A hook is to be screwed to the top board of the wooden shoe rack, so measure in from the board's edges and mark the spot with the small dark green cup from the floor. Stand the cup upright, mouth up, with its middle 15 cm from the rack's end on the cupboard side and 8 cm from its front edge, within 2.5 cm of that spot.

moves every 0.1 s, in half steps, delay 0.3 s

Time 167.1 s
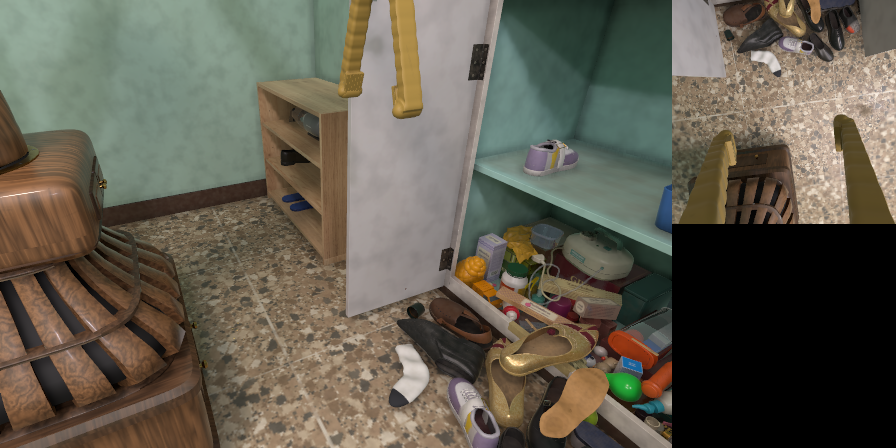C528 R518527404500600500546500411140

hold
R503508503
R507520511504498501500
R511536522507494503500
R518554533509490504500
R524570542513490505500
R527582547515490505500
R528588549517488502500
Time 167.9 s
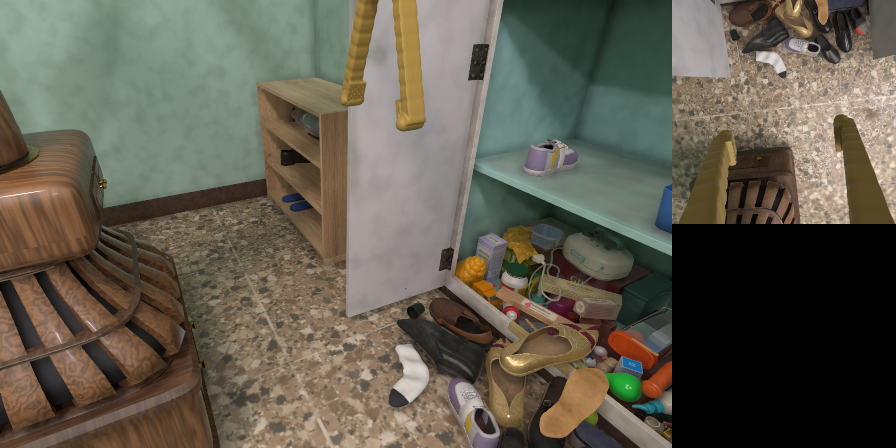C528 R520533407498600503549504413140

R529588549516488500500
R529588549516490498500
R530588551516490496493
R532588550513490495500
R529588549513492495479
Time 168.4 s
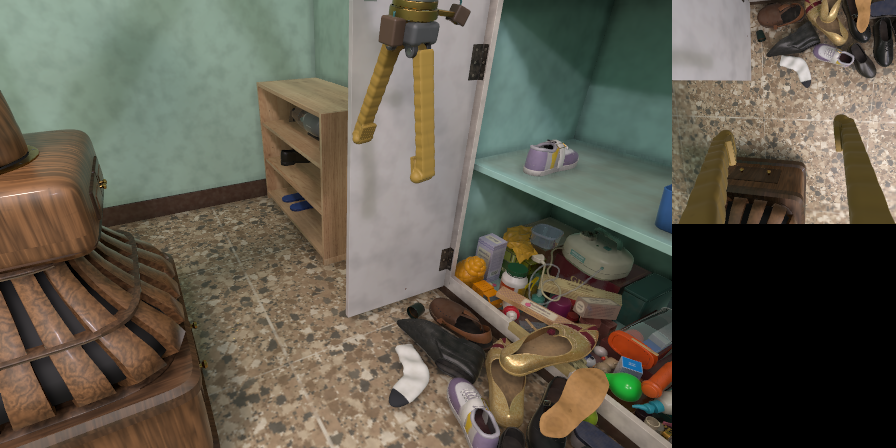C528 R528556420493598516557517420140

R529588549513492495500
R531588548511492493467
R529588549511494493500
R529588549510494491469
R531590548508494490500
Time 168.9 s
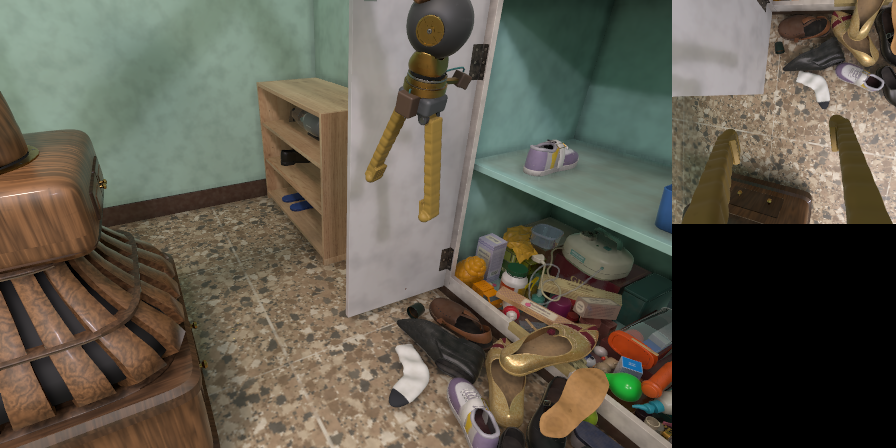C528 R536581434493596526565524428125

R531590546508494490472
R529588547508494490500
R531588546506494488475
R529590547504496489500
R529590547504496489489
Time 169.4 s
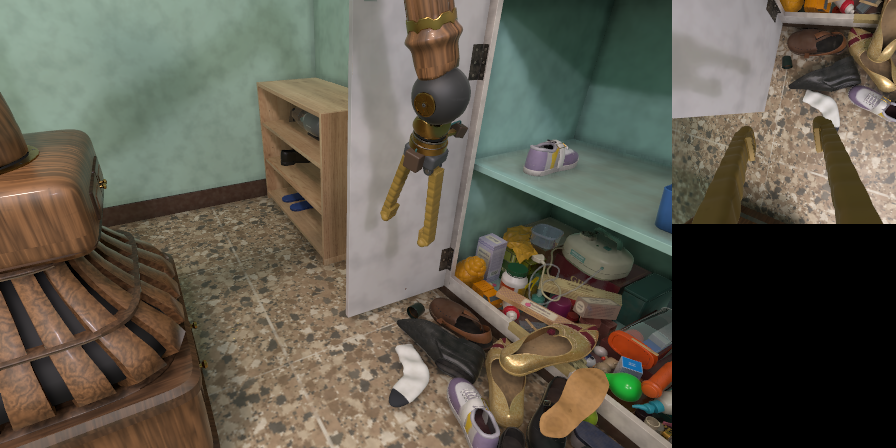C528 R544606447496594533571526434080

R529588547504496489500
R528588549504496489500
R528590549501498487500
R527590547499498488500
R525588548499498488500
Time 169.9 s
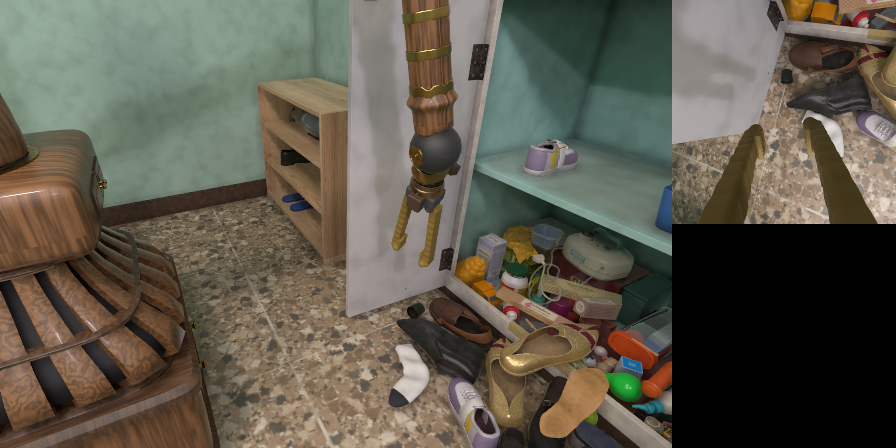C528 R551632460502594535576522439057

R524588550499500488500
R522590552500502490500
R520590553500502490500
R517588556500504490500
R515588556500508490500
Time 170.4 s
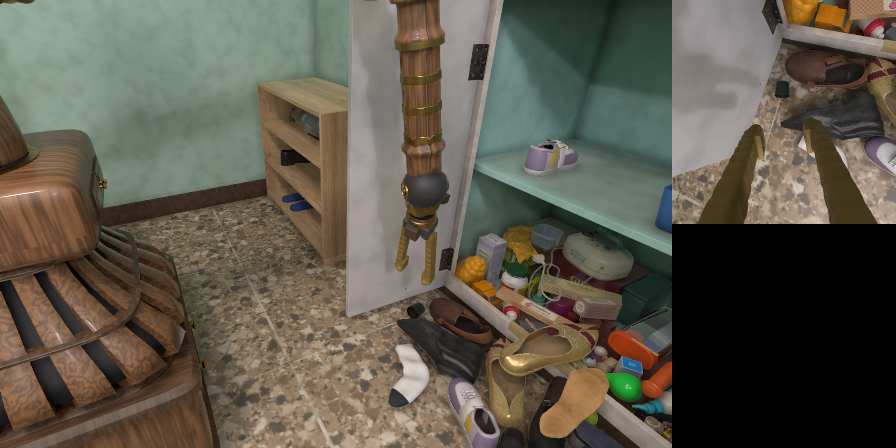C528 R557657474509593535579515440057

R512584553500510492500
R511580549501512494500
R512572542501512494500
R508562533499512494500
R505548523499510496500
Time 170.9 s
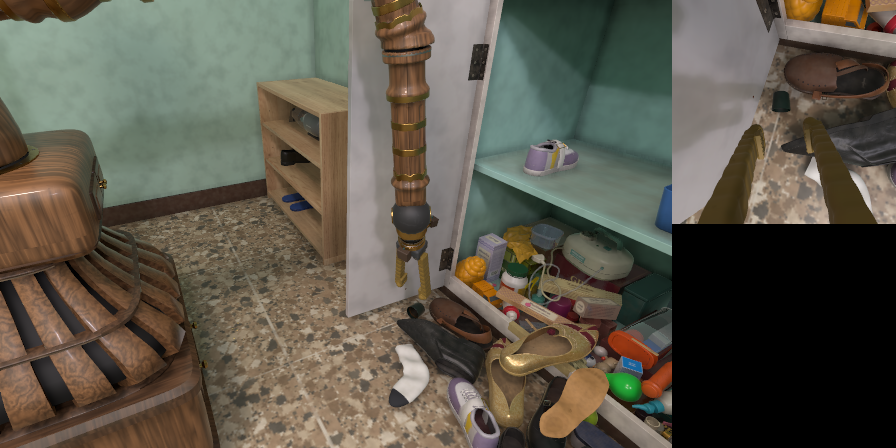C528 R561682488516593533576510436057

R506534517501508496500
R504520509
R501508504500502498500
hold
hold
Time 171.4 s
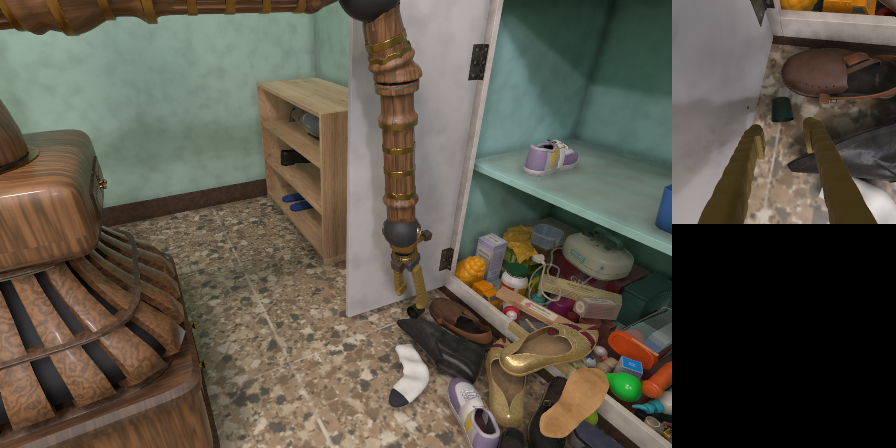C528 R562696495522593531570507429057

R502500502
R503512505
R504526509
R505542513500502500500
R508550517
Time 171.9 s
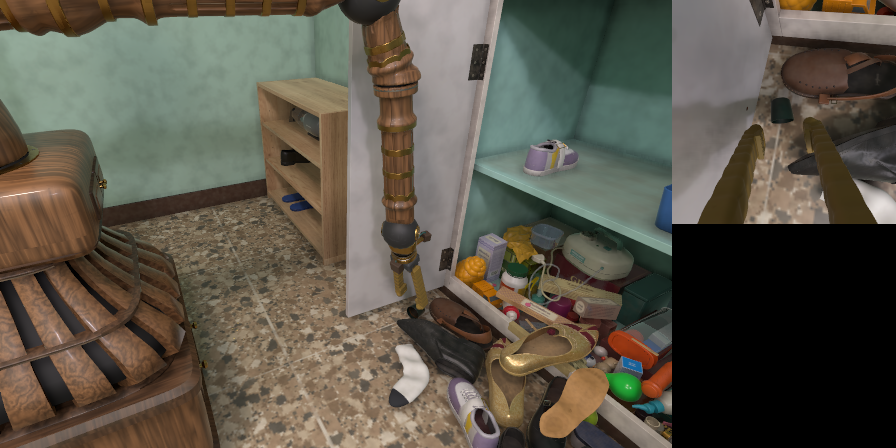C528 R562697496522593531570507429057

R508552517502502500500
R512548518
R509544514
R509536512
R508530508
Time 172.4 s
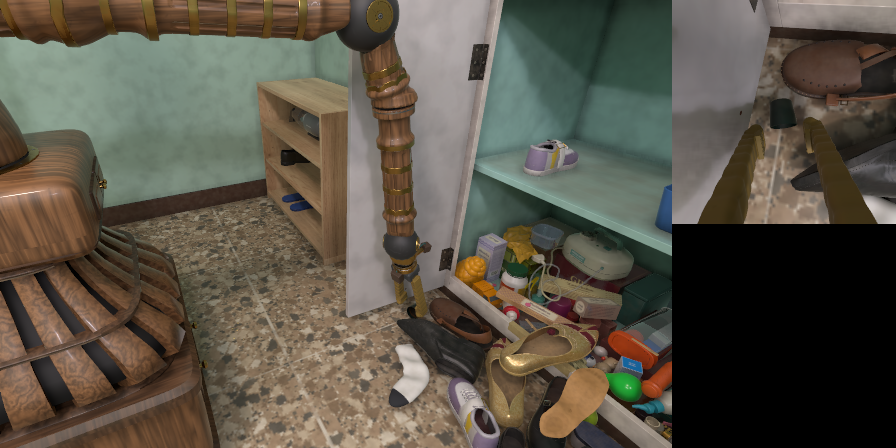C528 R564709500522593531569508428057

R508524508
R506520507
R503514505
R503506503
hold
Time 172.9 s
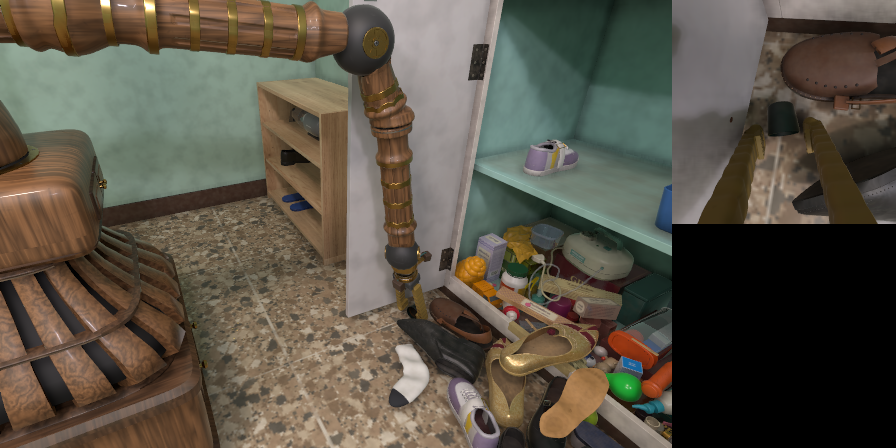C528 R566719503522593531569508428057

hold
hold
R500500500500500500483
hold
hold
hold
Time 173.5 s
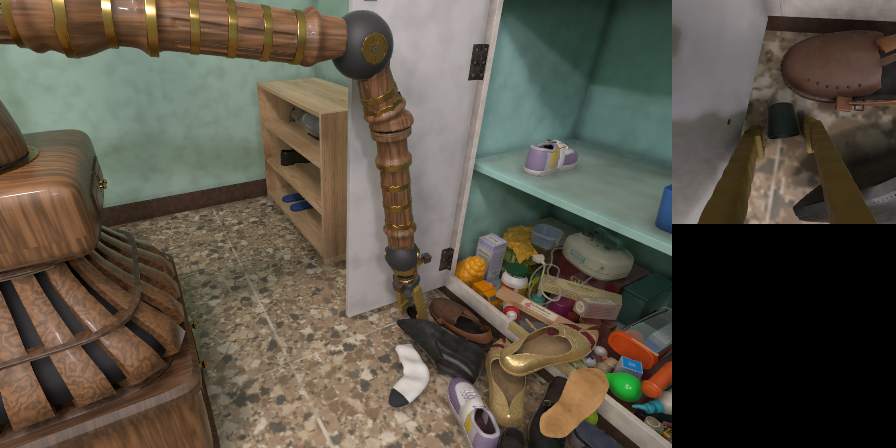C528 R567720503522592531569507428057

hold
hold
hold
hold
R500494498500500500490
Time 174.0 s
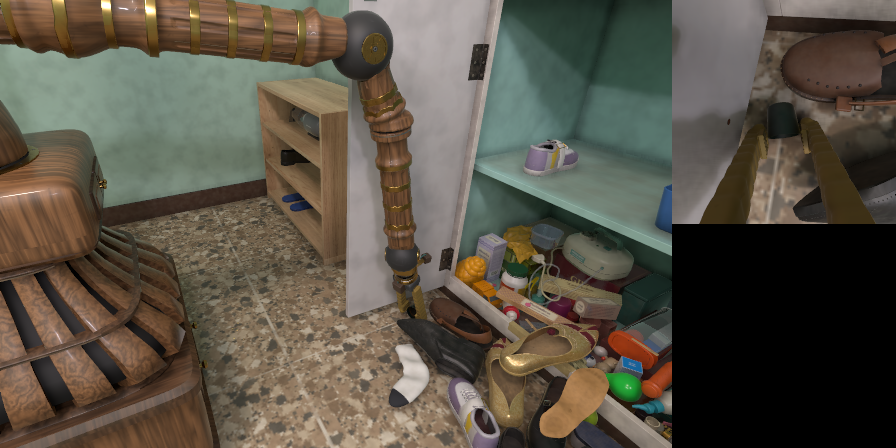C528 R567720503522592531569507428047

R501486496
R503476495
R503464493
R502454491
R499446486
R496436484
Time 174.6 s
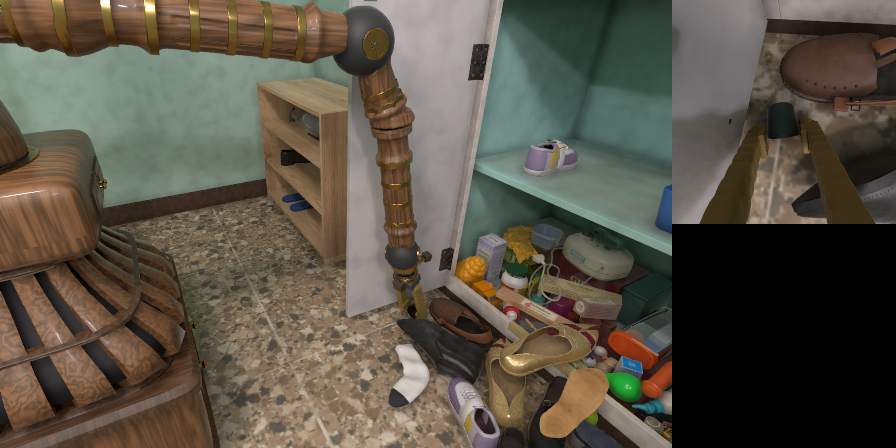C528 R567717503523592531569507428046

R492434483
R493440485
R493454487
R494472491
R497486497
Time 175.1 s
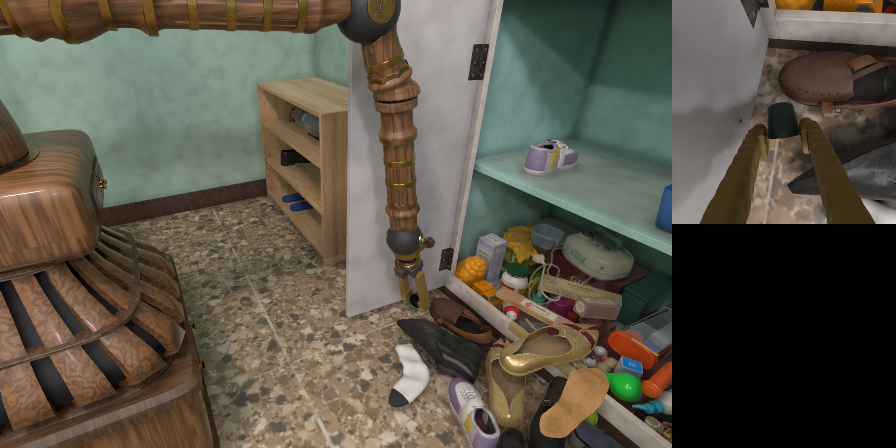C528 R566700498523592531569507428046

hold
hold
hold
R492488494498496500500
R482474486498490500500
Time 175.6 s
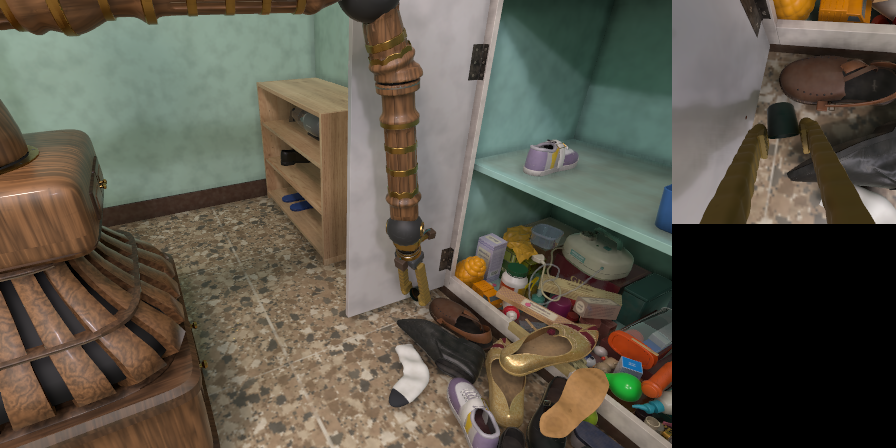C528 R565695497522592531569507428046

R470456476496484501500
R460442466496478501500
R449434454495476505500
R441428450493474506500
R437426447494476508500
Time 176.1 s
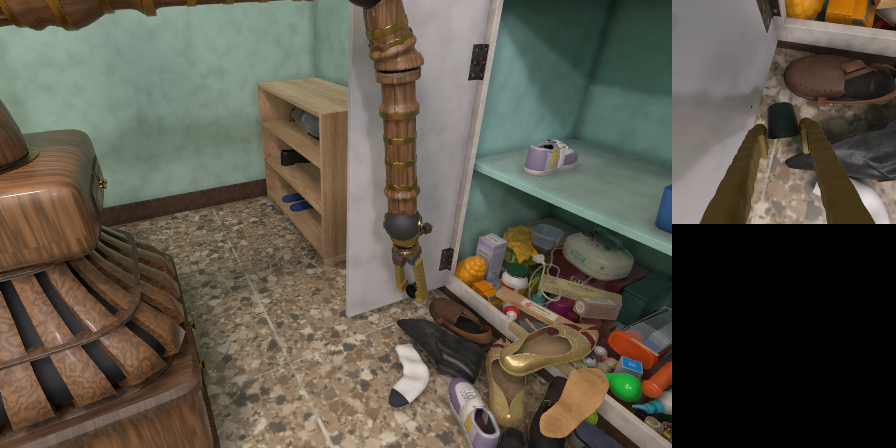C528 R561688493520593531575505435046

R432428446494480510500
R429430448494484510500
R427432451496488509500
R424432456496492511500
R419432461497496513500
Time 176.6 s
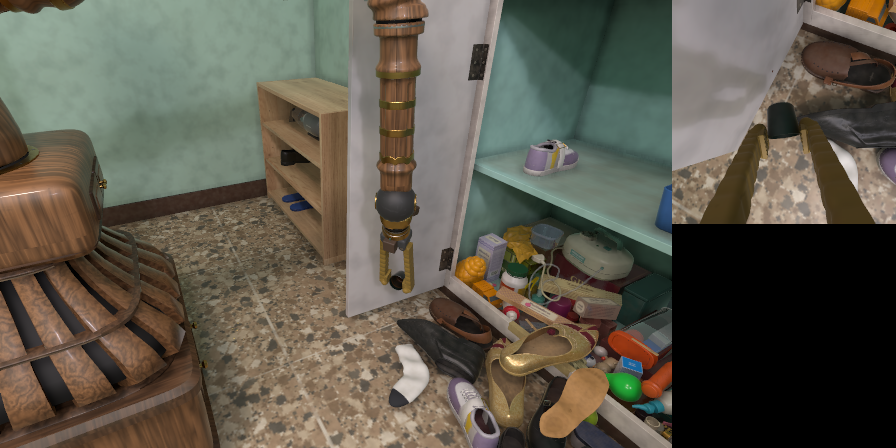C528 R545668479511595530587506451046

R417430470497502515500
R416430480499506515500
R416428492500512516500
R416428503502516516500
R418428517504522518500
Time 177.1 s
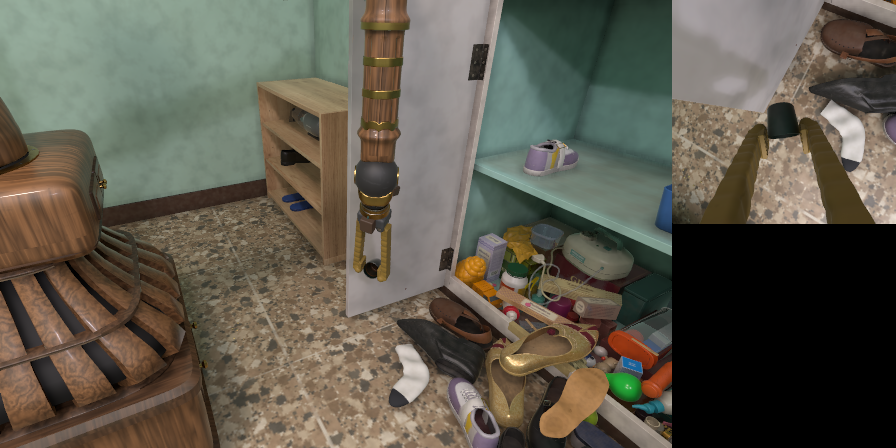C528 R524649468502596528588512453046

R423428530504528518500
R429428539506530517500
R437432547506532517500
R446436553508534517500
R453438556510534516500
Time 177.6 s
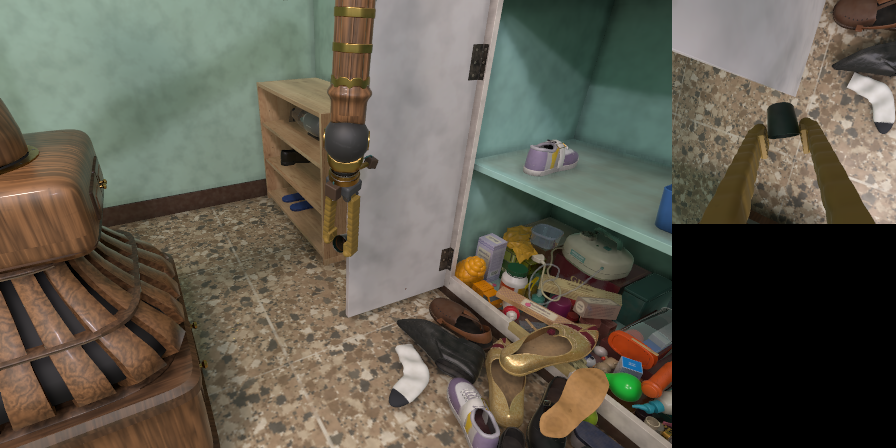C528 R503629472496595530574524437046

R462442558510534516500
R467442561510534516500
R469444564511534514500
R472446566511534514500
R479446568513532513500
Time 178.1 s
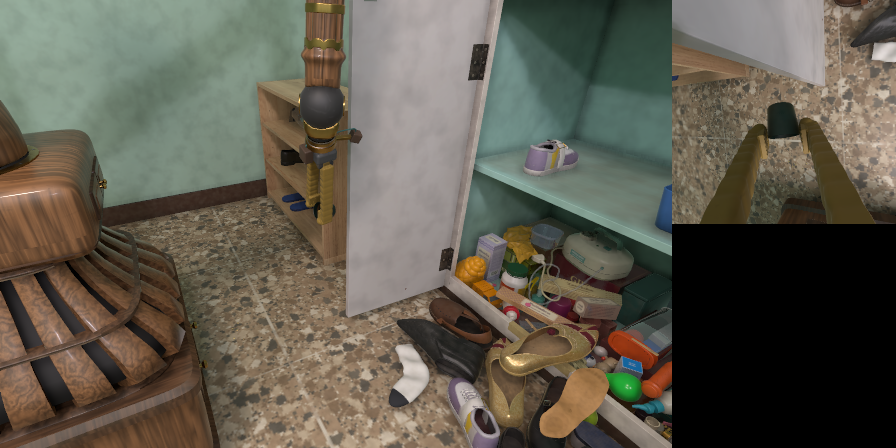C528 R489612487494592538545536419046

R481446570514532515500
R481446572514532515500
R484444575514530515500
R489444576516530517500
R491444578516530517500
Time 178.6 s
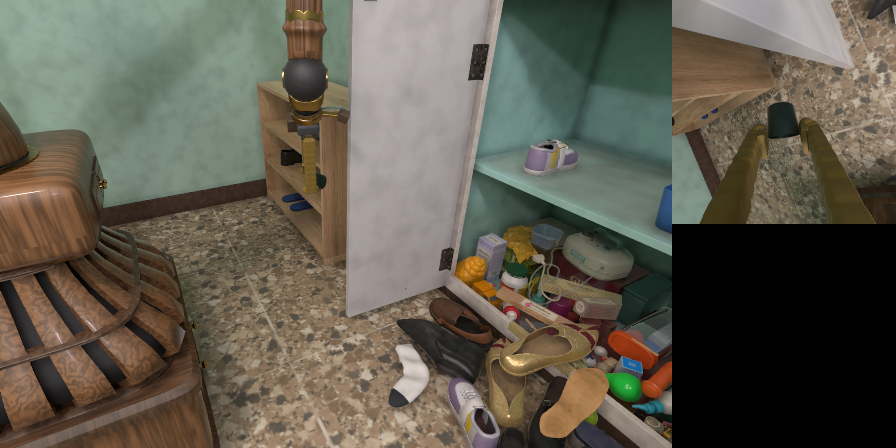C528 R482595508496587549509549413046

R491446580516530517500
R494444581516530517500
R494444583519528518500
R496444583519528520500
R499446584519528520500
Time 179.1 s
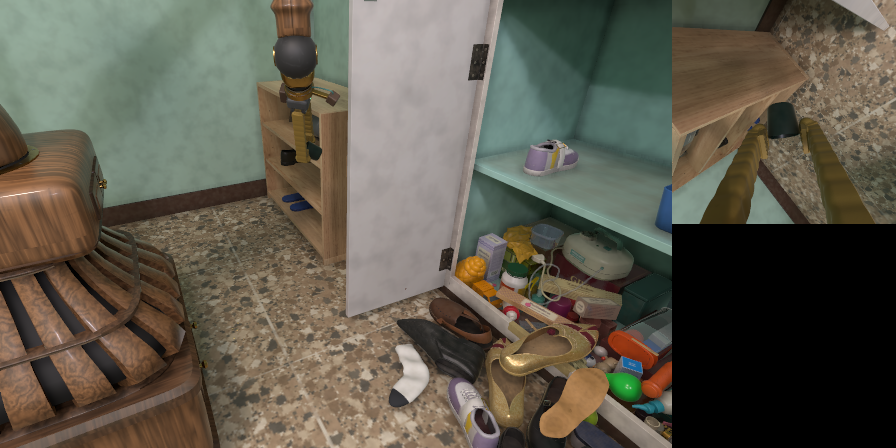C528 R480581527499581559479558421046

R501446586519526520500
R503448587519524520500
R506448589517524523500
R506448589518524525500
R508452590520524524500
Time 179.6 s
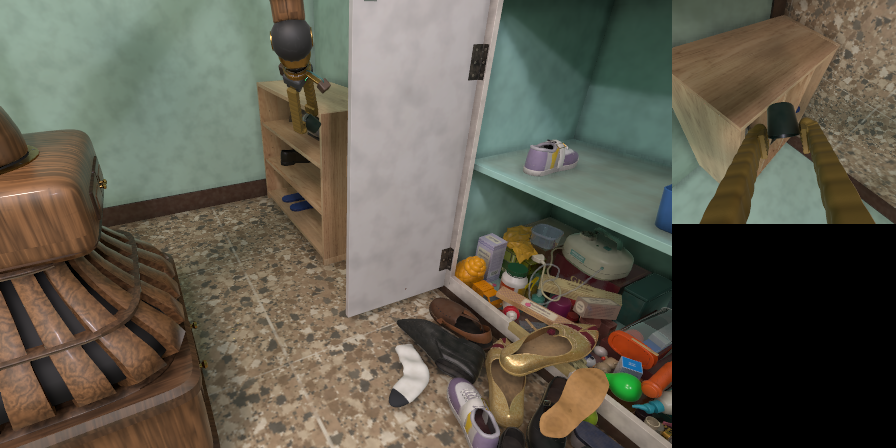C528 R479565553501570571446561442046

R510456590519524522500
R513460591518522525500
R514464591518522525500
R514470589518522525500
R514476589516522527500
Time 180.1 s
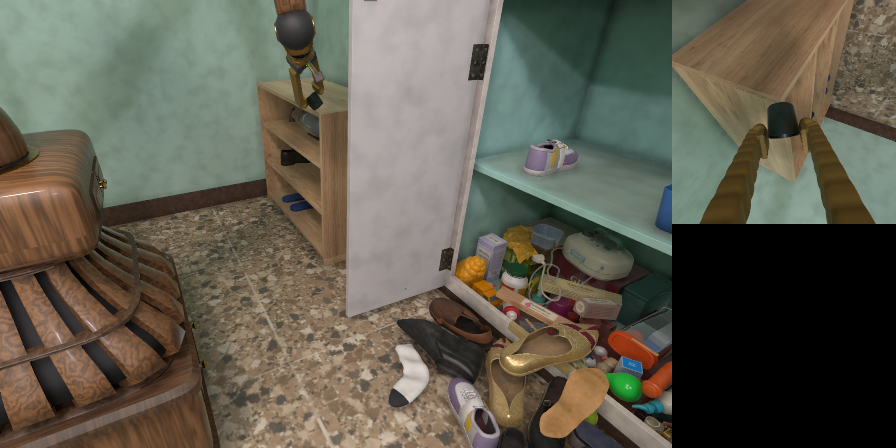C528 R481554576503560580424553463046

R516484587516522527500
R517496582514520527500
R518504578512520528500
R514514571511520528500
R514520560510518526500
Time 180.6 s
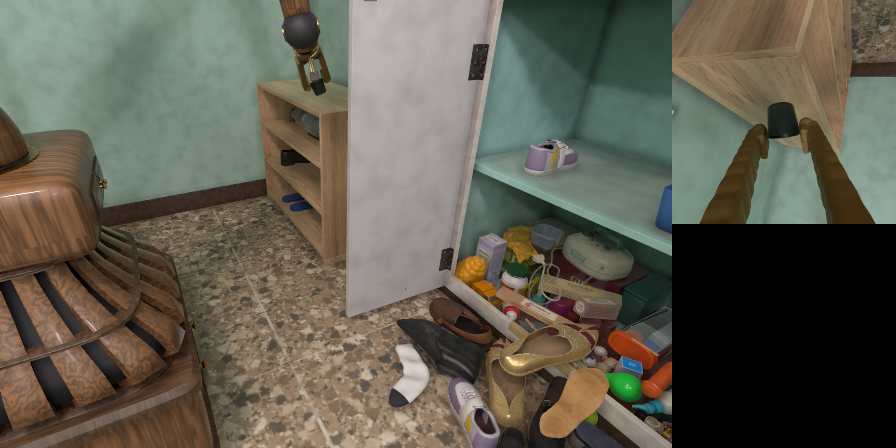C528 R485547603506549587406532489046

R511524551509516523500
R507526541506514519500
R505524530504512516500
R505520521503510514500
R504516516502506510500
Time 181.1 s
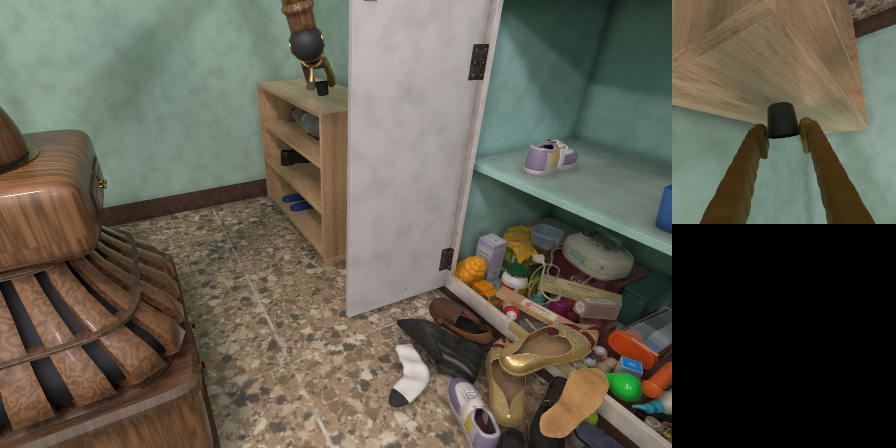C528 R488552619508544589401510504046

R503512512502504508500
R499506506
hold
hold
hold
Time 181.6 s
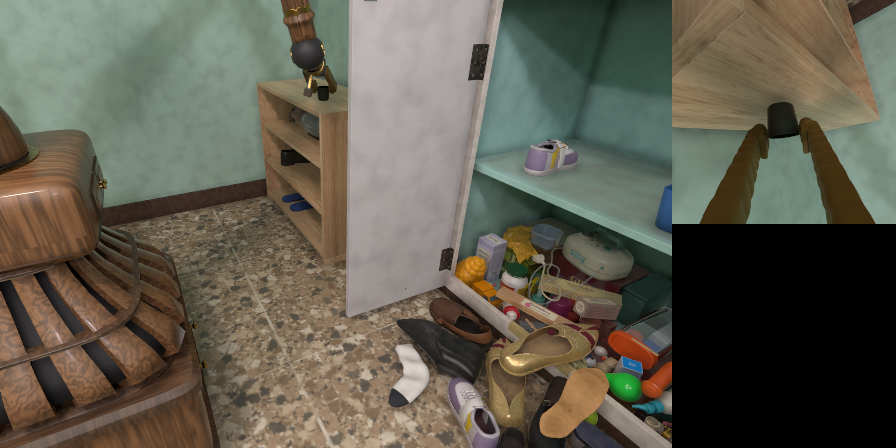C528 R489557624509543590401499511046

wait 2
R500502500
R500506500
R500506500
R500506500
R500506498
R500506498
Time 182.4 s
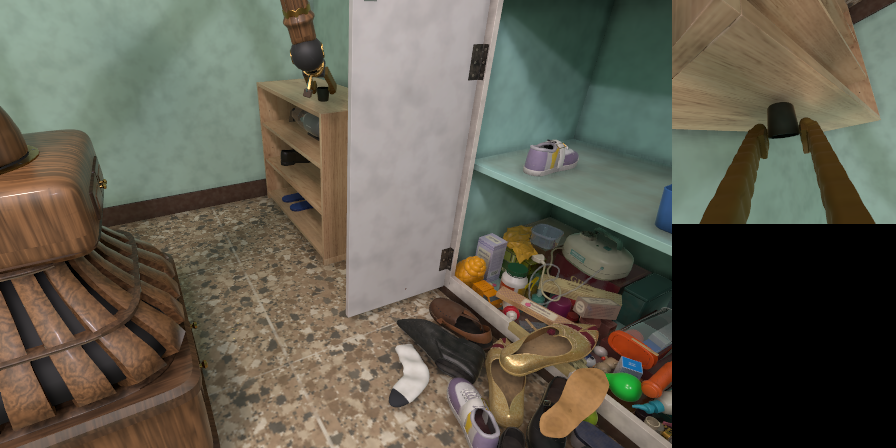C528 R489557624509544590401499511046

R500506500
R500508500
R500508500
R500500500
hold
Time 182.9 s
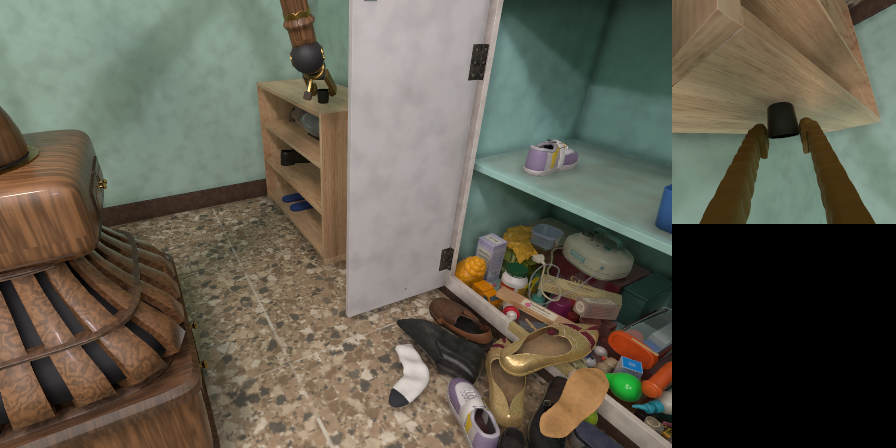C528 R489559624509543590401499511046

hold
hold
hold
hold
R500498500500500500528
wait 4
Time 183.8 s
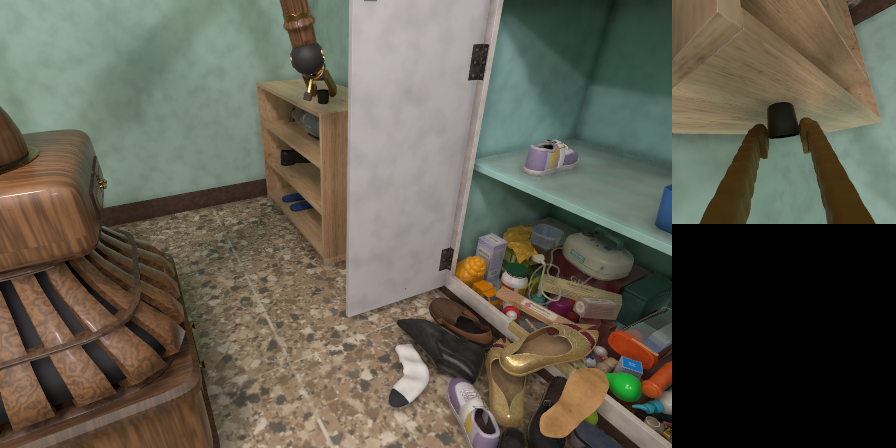C528 R489559624509543590401499511046

hold
hold
hold
hold
R499496494
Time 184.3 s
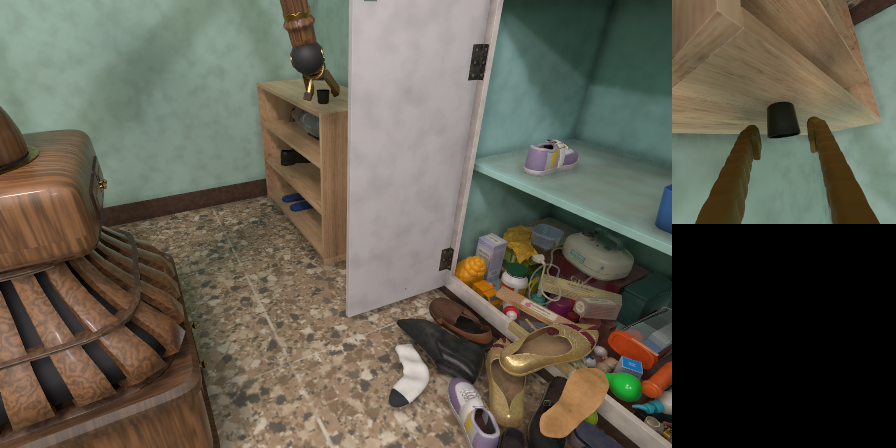C528 R489559624509543590401499511073

R497492488
R498484480
R498476472
R498466466
R497460460
R496450454
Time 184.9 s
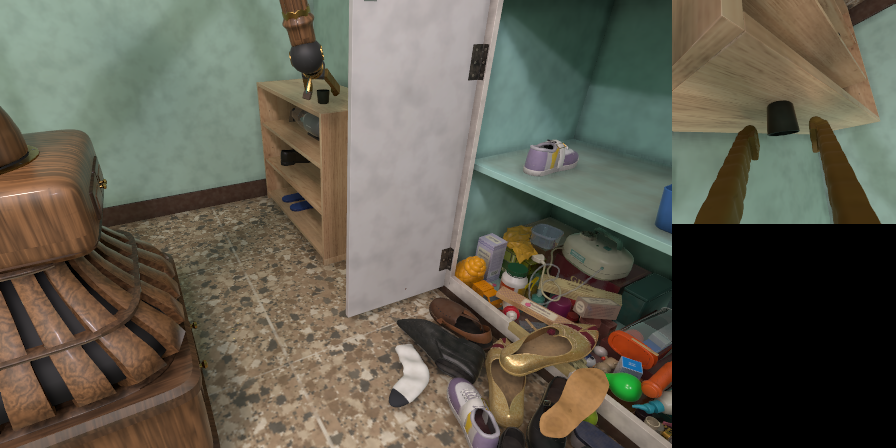C528 R489558621509543590401499511074

R494440448
R493438450
R494440454
R496450462
R498460472
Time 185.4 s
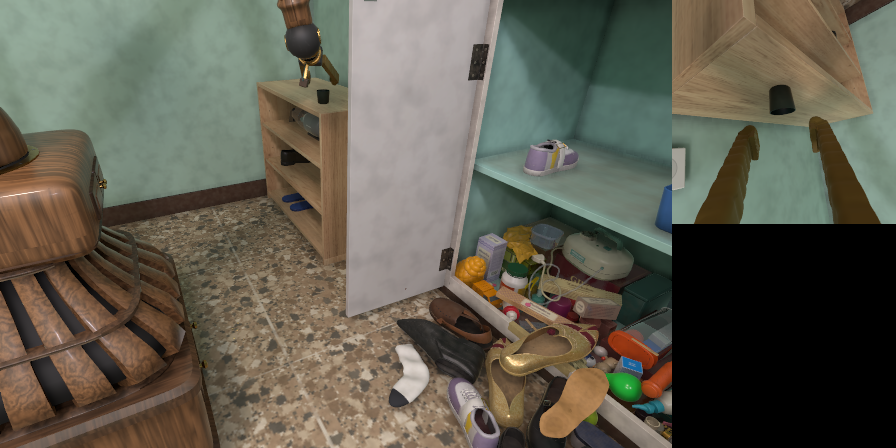C528 R488545609510543590401499511074

R498476484
hold
R500500500
hold
hold
